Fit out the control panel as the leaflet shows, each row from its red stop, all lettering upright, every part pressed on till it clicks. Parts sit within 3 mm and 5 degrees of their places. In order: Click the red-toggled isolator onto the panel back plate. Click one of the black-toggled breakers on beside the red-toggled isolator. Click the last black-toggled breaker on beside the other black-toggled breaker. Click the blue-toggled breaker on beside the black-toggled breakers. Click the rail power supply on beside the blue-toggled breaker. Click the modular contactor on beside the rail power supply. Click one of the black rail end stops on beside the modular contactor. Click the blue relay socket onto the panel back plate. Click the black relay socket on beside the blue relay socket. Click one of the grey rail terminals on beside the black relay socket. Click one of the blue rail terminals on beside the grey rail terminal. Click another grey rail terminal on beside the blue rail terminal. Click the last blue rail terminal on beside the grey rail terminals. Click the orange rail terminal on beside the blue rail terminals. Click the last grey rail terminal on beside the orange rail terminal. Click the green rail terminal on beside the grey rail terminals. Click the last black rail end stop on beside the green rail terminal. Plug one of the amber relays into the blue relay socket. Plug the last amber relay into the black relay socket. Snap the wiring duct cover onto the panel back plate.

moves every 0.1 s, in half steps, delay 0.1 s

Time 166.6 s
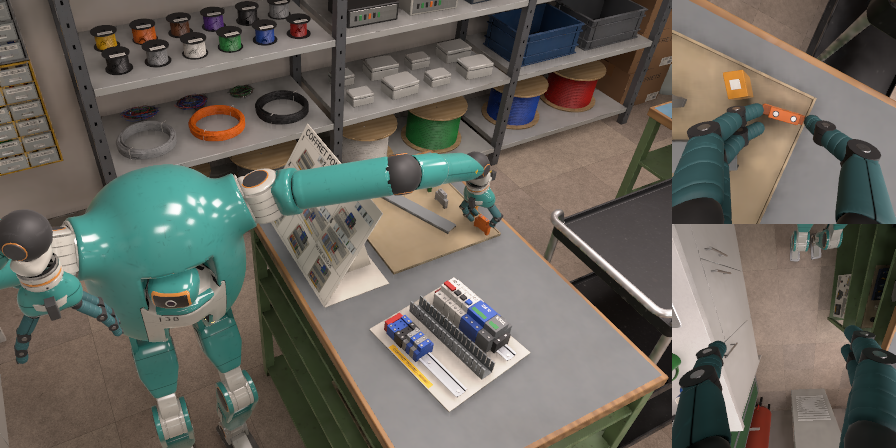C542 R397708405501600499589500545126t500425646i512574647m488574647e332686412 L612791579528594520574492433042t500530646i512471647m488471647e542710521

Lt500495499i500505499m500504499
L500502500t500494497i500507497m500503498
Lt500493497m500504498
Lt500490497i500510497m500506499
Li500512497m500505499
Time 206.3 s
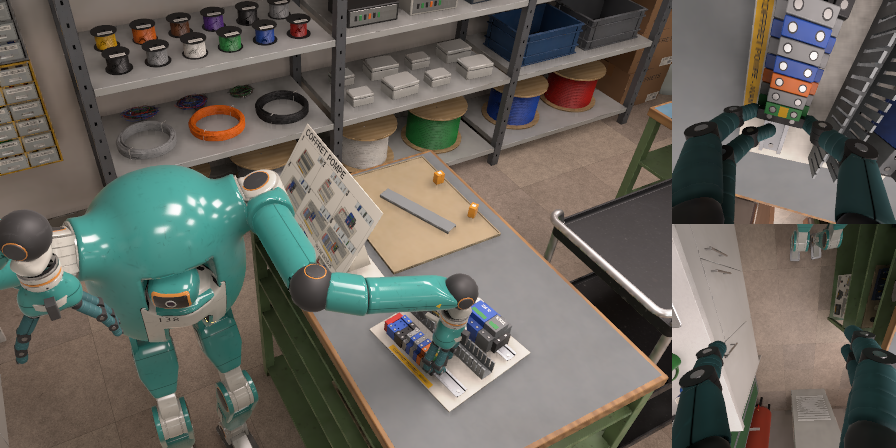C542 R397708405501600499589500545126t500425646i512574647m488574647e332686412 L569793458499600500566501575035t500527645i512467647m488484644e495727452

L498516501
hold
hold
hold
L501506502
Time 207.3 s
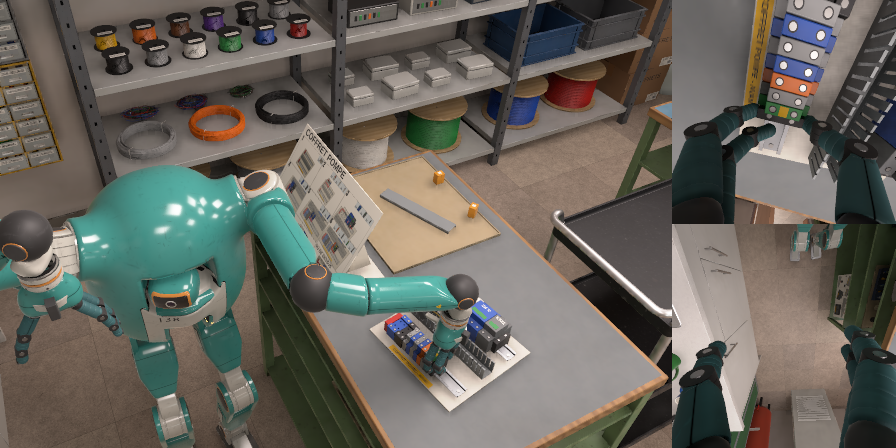C542 R397708405500600500589500545126t500425646i512574647m488574647e332687412 L569793458498600500566501575035t500527645i512466647m488484644e495727452

L500496500t500491498i500516497
Lt500497499i500505499
Lt500501500i500499500m500499500
L500496500t500502500i500498500m500498500
L500488500t500503500i500497500m500496500
L499476503501502502500t500504500i500496500m500495501
L502450512501508502500t500510500i500491499m500483502e504464505
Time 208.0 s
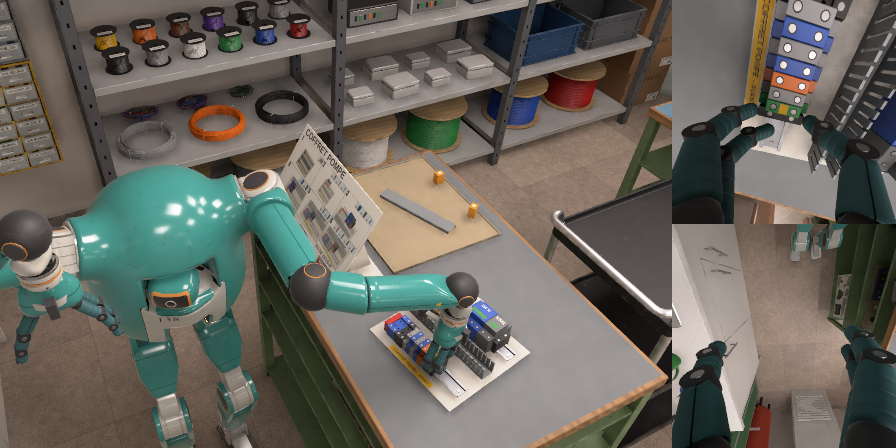C542 R397708405501600499589500545126t500425646i512574647m488574647e332686412 L569791458499600500566501575041t500530645i512463647m488481644e495726452

L508428525501516502500t500499500i500505499m500491502
L519428559503536501500i500510499
L529446594505556503500t500495500
L535472613505568503500i500501500m500502501
L537492618507574502500t500493499i500502500m500506500
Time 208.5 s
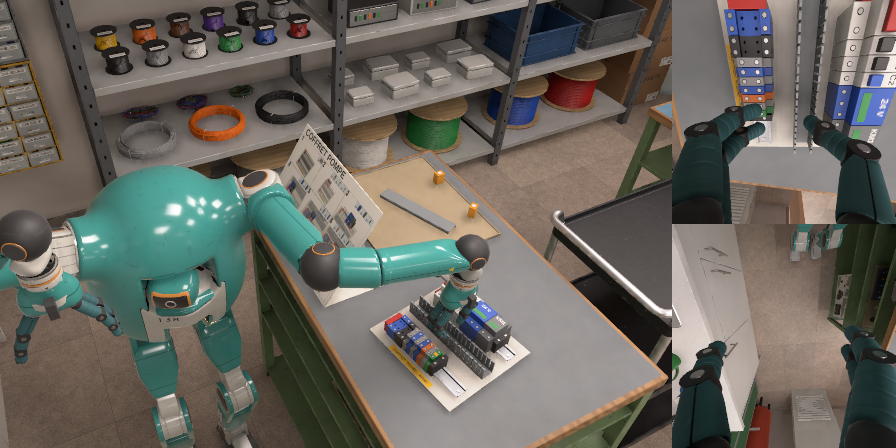C542 R397708405501600500589500545126t500425646i512574647m488574647e332687412 L572776470497600503583501555044t500531645i512468646m488471646e500716456

L538502620506576500500t500498500m500501500
L536504621506576500500t500493499i500507499m500504499e550486538
L536506621508576499500t500502500i500503500m500498500e550484543
L536506621508576497500
L536504621508576497500t500504501
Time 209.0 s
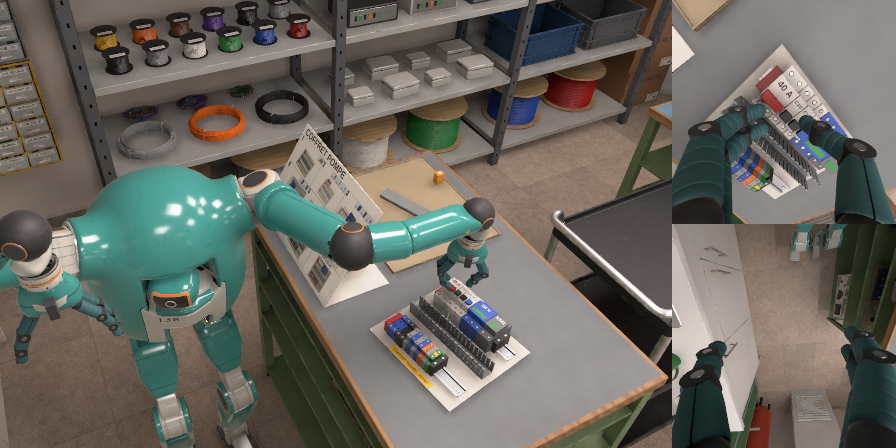C542 R397708405501600499589500545126t500425646i512574647m488574647e332687412 L583775507500599510598502481036t500526645i512472646m488474646e514712466

L535504619507576496500
L537504618504578494500
L536504621504576494500m500499500
L536504623504576494500
L536504621504576494500
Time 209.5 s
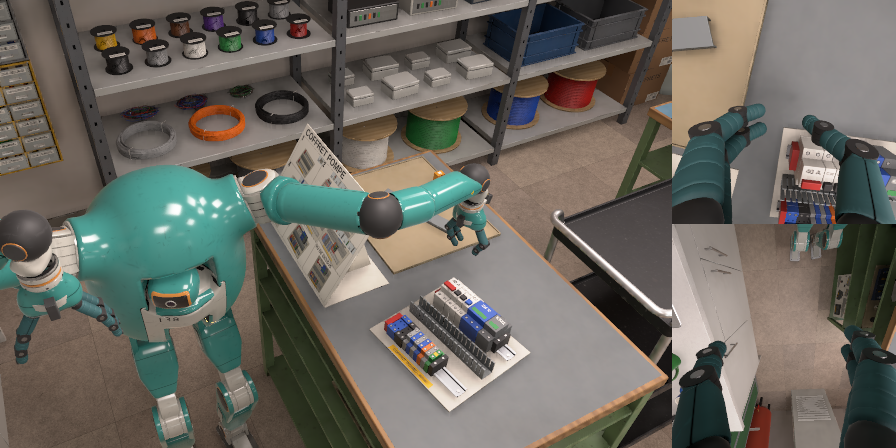C542 R397708405501600500589500545126t500425646i512574647m488574647e332686412 L593776540511599511562502421040t500529646i512472646m488473646e528707484

L536504621502576493500
L536504623502576493500
L536504623501576491500
L536506621499576492500
L532512610500568494500
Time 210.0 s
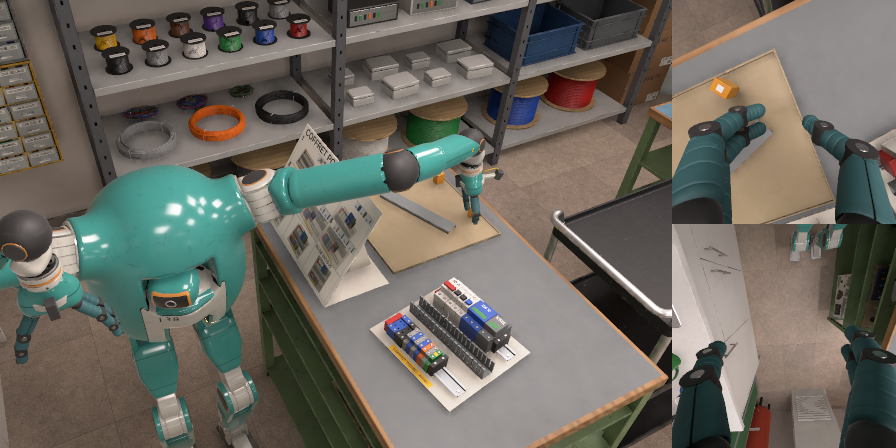C542 R397708405501600500589500545126t500425646i512574647m488574647e332686412 L601777570520598502502501400041t500529646i512472646m488472646e539703516

L528518596498560494500
L522522573499546496500
L516522554499532496500
L510516530499518496500
L504512513
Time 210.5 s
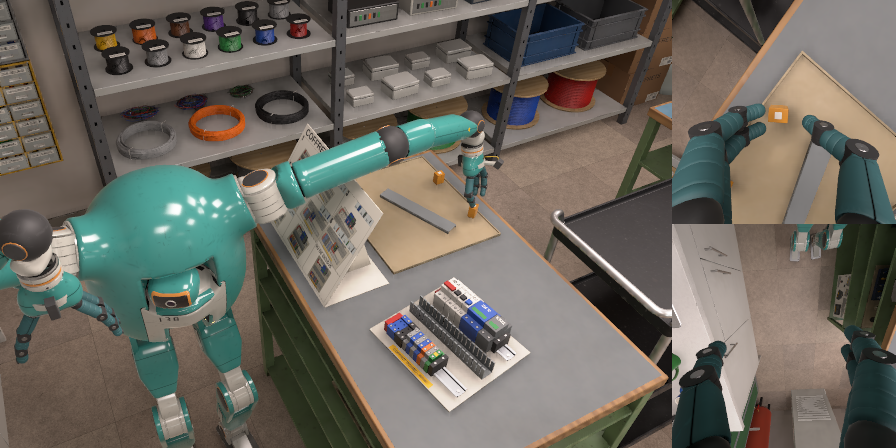C542 R397708405501600500589500545126t500425646i512574647m488574647e332686412 L608783594520597489452500412041t500529646i512472646m488472646e538713553

L504512501
L502510499
L500506500
hold
hold
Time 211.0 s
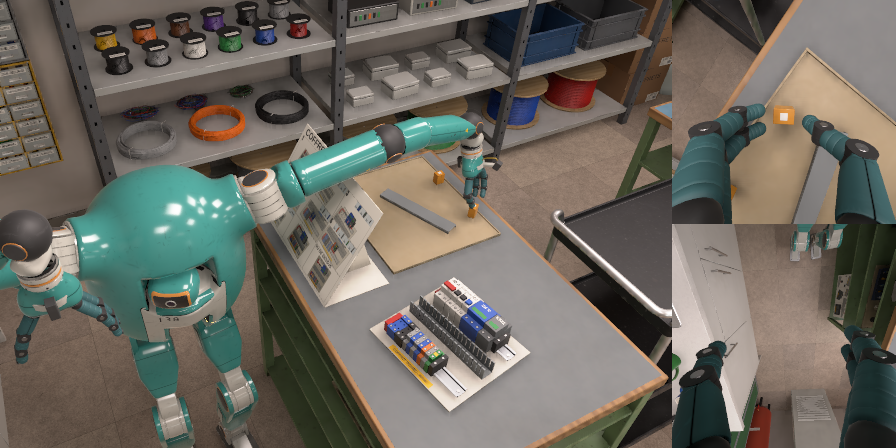C542 R397708405501600500589500545126t500425646i512574647m488574647e332686412 L608785595521597489451500413041t500529646i512472646m488472646e537715558

Re497494505 L500508500
L500516500
L500522500
L500526500
L500524500
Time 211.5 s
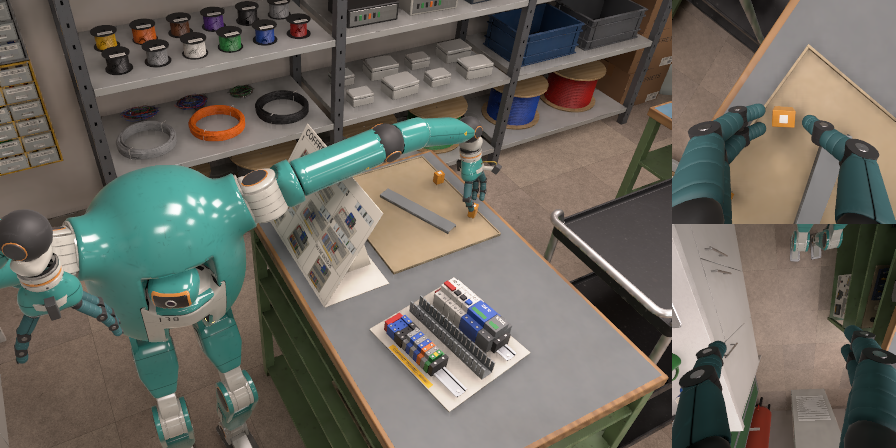C542 R397708405500600499589500545126t500425646i512574647m488574647e331686413 L608789595521597489451500413041t500529646i512472646m488472646e536715560

L500520500t500495500i500504500m500504500
L500514500i500505500
L500508500t500495500m500504500
Lt500495500i500505500m500504500
Lt500495500i500505500m500504500
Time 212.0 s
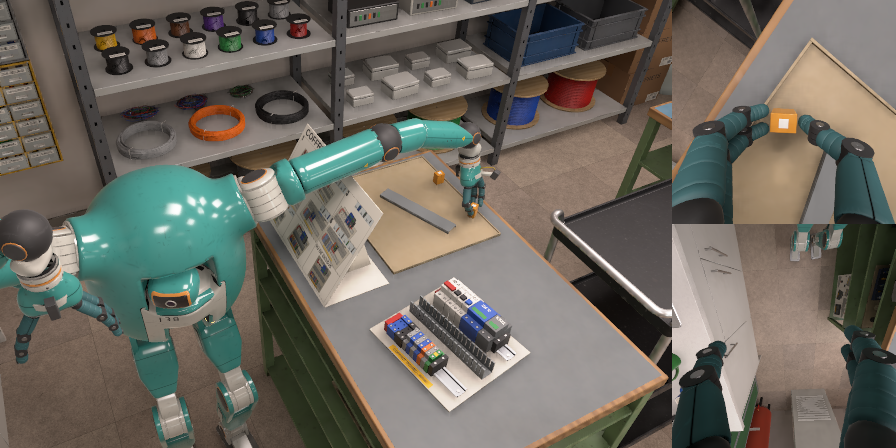C542 R397708405500600499589500545126t500425646i512574647m488574647e331686413 L608793595521597489451500413031t500524646i512476646m488476646e535717563

Lt500495500i500505500m500504500
Lt500497500i500505500m500504500
Lt500498499i500501500m500501500
Lt500491497i500506498m500505499
Lt500483493i500512496m500511496
Lt500479491i500516494m500515495
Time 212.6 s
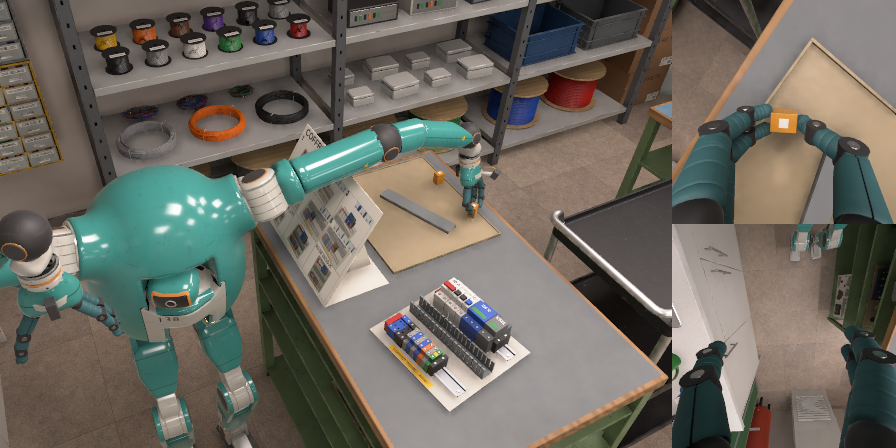C542 R397708405500600499589500545126t500425646i512574647m488574647e331686413 L608793595521597489451500413024t500520646i512479647m488479647e535717563

L500498500m500515494
L499490498t500480492i500517494m500516495
L496482495500498500500
L490480482501490502500
L485482473500482500500
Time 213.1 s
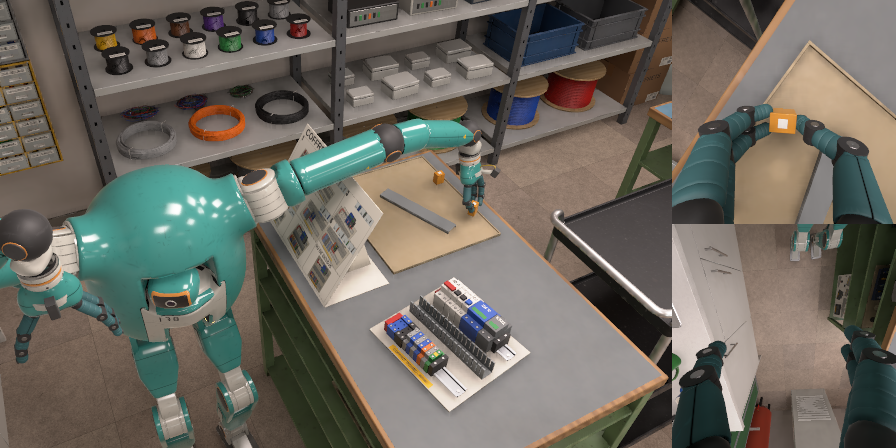C542 R397708405500600499589500545126t500425646i512574647m488574647e331686413 L608791594521597489453500412022t500519645i512480647m488479646e536715560

L486480471502478499500
L484478471500478500500
L480480465500474500500
L466484442500458500500
L454484418500444500500
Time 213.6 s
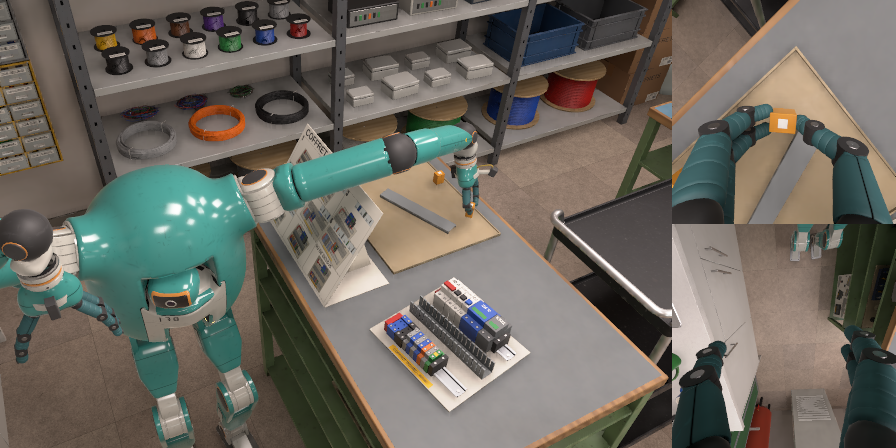C542 R397708405500600499589500545126t500425646i512574647m488574647e331686413 L603785585523597495475501403022t500519645i512480647m488479646e540708538

L445486402500432500500
L438488394501424502500
L436490388499420503500
L435492387499420503500
L435492387499420503500
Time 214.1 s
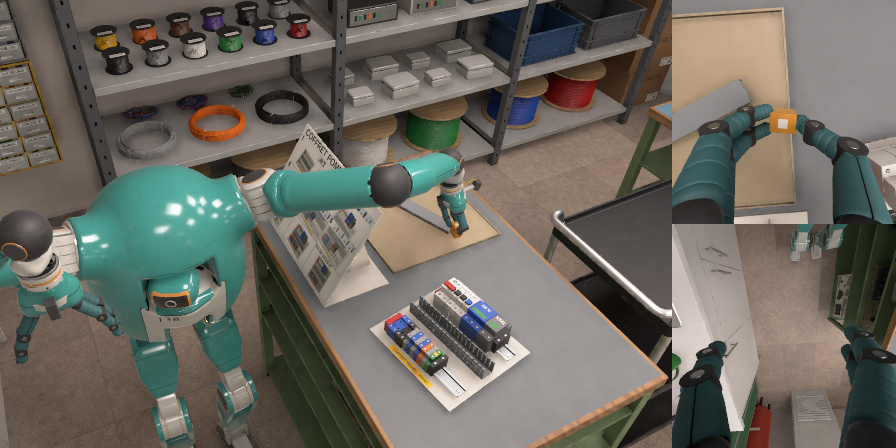C542 R397708405500600499589500545126t500425646i512574647m488574647e331686413 L589782560524597509534501406022t500519645i512480647m488479646e533699498

L435492385499418503500
L435492385499418503500
L435492387501418502500
L436492388499418503500
L436492388499420503500
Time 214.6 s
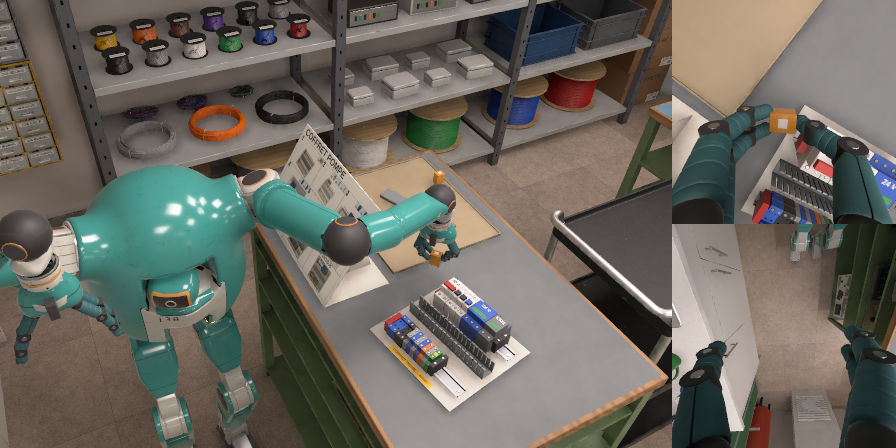C542 R397708405500600499589500545126t500425646i512574647m488574647e331686413 L570778526511596524593499463022t500519645i512480647m488479646e511708465

L436490388499420503500
L437492386499418503500
L439496392499422504500
L445500402499428504500
L455508420499440503500
